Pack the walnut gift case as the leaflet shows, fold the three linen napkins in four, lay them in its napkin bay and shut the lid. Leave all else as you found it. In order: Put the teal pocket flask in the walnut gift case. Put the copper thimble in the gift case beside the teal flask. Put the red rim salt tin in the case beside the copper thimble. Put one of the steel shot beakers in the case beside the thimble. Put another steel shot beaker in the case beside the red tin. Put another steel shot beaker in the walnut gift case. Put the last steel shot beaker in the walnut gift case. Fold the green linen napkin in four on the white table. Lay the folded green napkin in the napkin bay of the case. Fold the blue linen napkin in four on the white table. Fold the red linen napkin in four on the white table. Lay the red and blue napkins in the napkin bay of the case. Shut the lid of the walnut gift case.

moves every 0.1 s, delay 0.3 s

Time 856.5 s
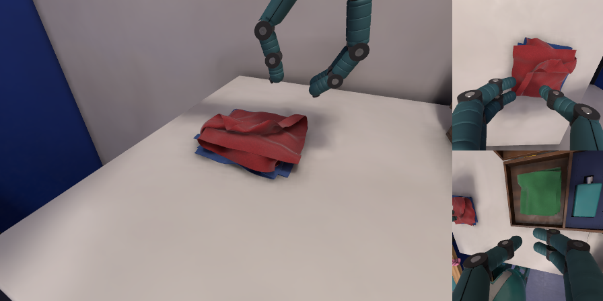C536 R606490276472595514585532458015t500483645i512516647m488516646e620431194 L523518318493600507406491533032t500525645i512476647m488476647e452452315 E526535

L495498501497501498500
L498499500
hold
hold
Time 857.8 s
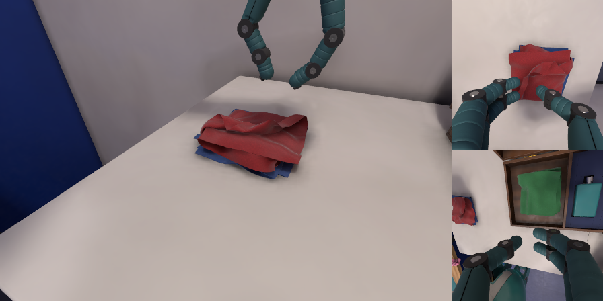C536 R606490276472595514585532458015t500483645i512516647m488516646e620431194 L519517318500600499412500548019t500519644i512483646m488483646e445453316 E526535

L498503500500514500500m500497501
L499503499500514500500i500497501
L499503499500514500500t500502501
L499503500500514500500e499499500
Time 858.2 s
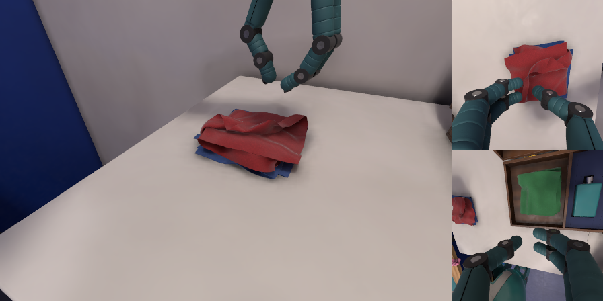C536 R606490276472595514585532458015t500483645i512516647m488516646e620431194 L518518318499600500424500565017t500517645i512484646m488483646e444455316 E526535

L499503500500514500500
L499503500500514500500
L499503500500514500500
L499503500499514500500
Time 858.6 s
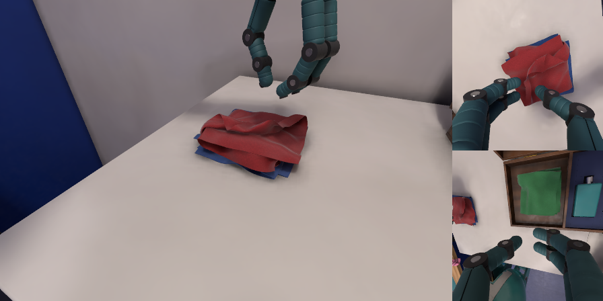C536 R606490276472595514585532458015t500483645i512516647m488516646e620431194 L518520317499600500440500580020t500519646i512483646m488482646e444455316 E526535

L499503500499514500500
L499504500500514500500
L499503499500514500500
L499503499500514500500
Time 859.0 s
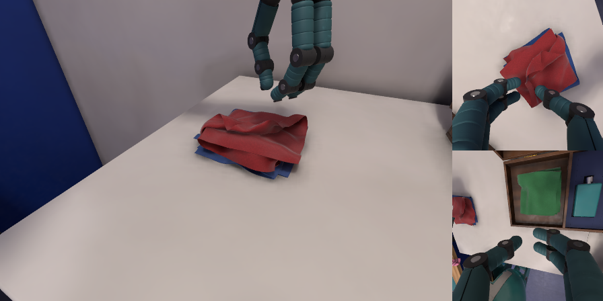C536 R606490276472595514585532458015t500483645i512516647m488516646e620431194 L518521317499600499458500591020t500519646i512483646m488482646e443456317 E526535

L499503500500514500500
L499503500500514500500
L499503500500514500500
L498503500500514500500
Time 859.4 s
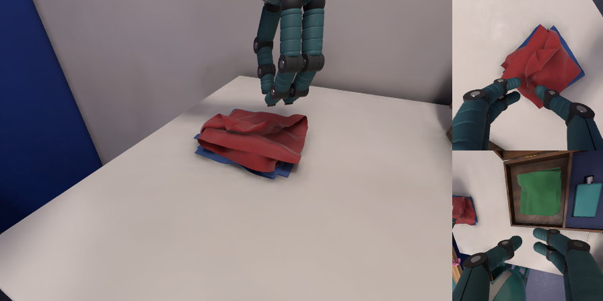C536 R606490276472595514585532458015t500483645i512516647m488516646e620431194 L517523317499600500478500598020t500519646i512483646m488482646e443458317 E526535

L498503500500514500500e498499500
L499503500499514500500
L499503499499514500500
L499504499500514500500
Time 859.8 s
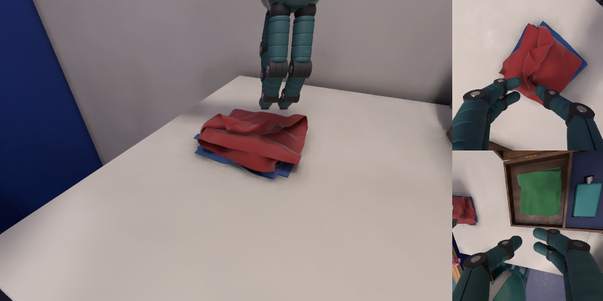C536 R606490276472595514585532458015t500483645i512516647m488516646e620431194 L516524317499600500499500600020t500519646i512483646m488482646e442458317 E526535

L499503500500514499500
L499503500500514500500
L499503500500513500500
L499504500500512500500
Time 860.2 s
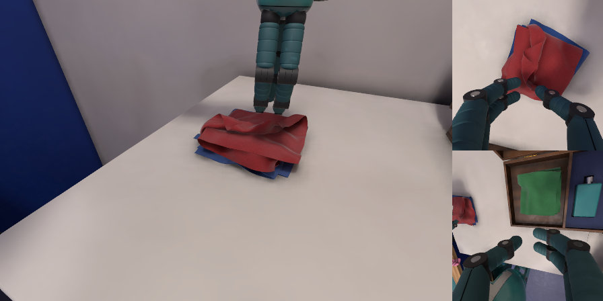C536 R606490276472595514585532458015t500483645i512516647m488516646e620431194 L516525317500600500521500598020t500519646i512483646m488482646e442459317 E526535

L499507500500510500500
L499510499500507500500
L499511499500505500500
L499511499500504500500
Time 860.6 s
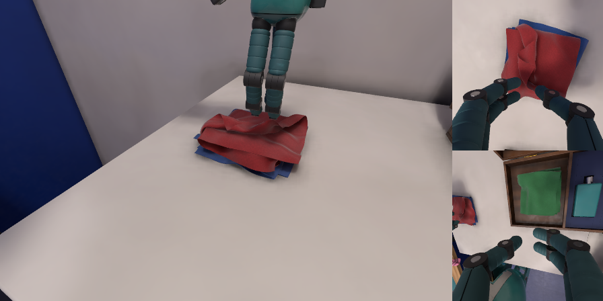C536 R606490276472595514585532458015t500483645i512516647m488516646e620431194 L516527317499600500538500593020t500519646i512483646m488482646e441461317 E526535

L499510500500503500500
L500509500500502500500
L500508500
L500506500
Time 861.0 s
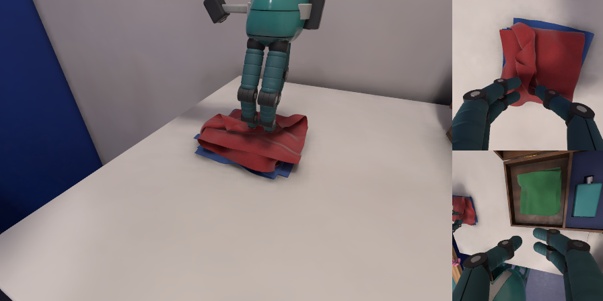C536 R606490276472595514585532458015t500483645i512516647m488516646e620431194 L515532317499600500544500590020t500519646i512483646m488482646e441463317 E526535

L500503500
hold
hold
hold
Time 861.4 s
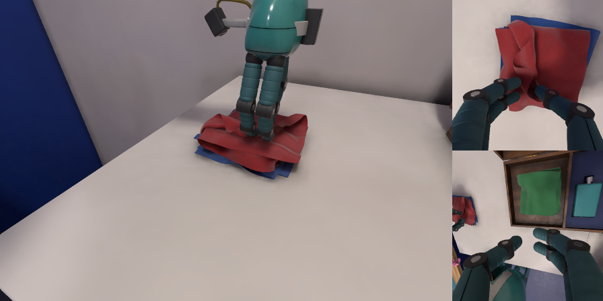C536 R606490276472595514585532458015t500483645i512516647m488516646e620431194 L515534317499600500544500590020t500519646i512483646m488482646e442465317 E526535

Lt500495500i500504500m500504500
hold
Lt500495500i500505500m500504500
Lt500495500i500505500m500505500
Lt500495500i500505500
Lt500495500i500505500m500505500
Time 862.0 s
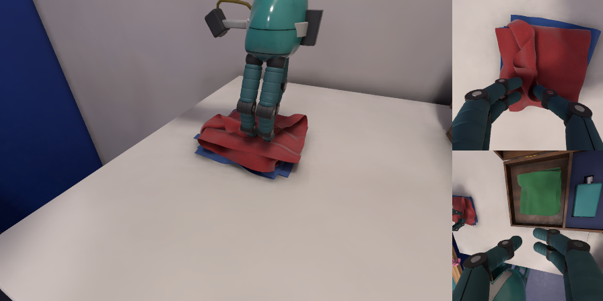C536 R606490276472595514585532458015t500483645i512516647m488516646e620431194 L515535317499600500544500590013t500515646i512486646m488485646e442465317 E526535

Lt500495500i500505500m500505500
Lt500495500i500505500m500505500
L500501500t500495500i500505500m500505500
Lt500495500i500505500m500505500
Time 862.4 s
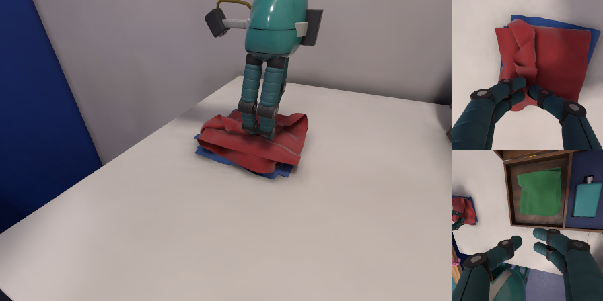C536 R606490276472595514585532458015t500483645i512516647m488516646e620431194 L515534317499600500544500590002t500510646i512491647m488490647e442465317 E526535

Lt500495500i500506500m500505500
Lt500497499i500503499m500504499
Lt500488494i500509496m500510496
Lt500478488i500517492m500517492
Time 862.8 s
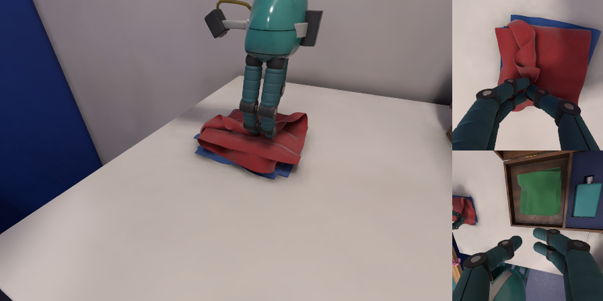C536 R606490276472595514585532458015t500483645i512516647m488516646e620431194 L515535317499600500544500590000t500506647i512495648m488494648e442465317 E526535

Lt500473483i500521488m500521488
Lm500520489
L499500500t500476485
Li500519490
L499501501
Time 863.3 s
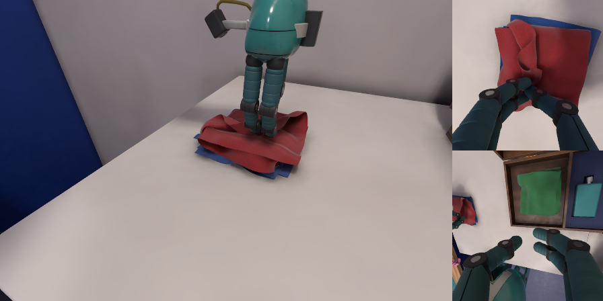C536 R606490276472595514585532458015t500483645i512516647m488516646e620431194 L516535317500600500544500590000t500502645i512498647m488498646e442465317 E526535

hold
hold
hold
hold
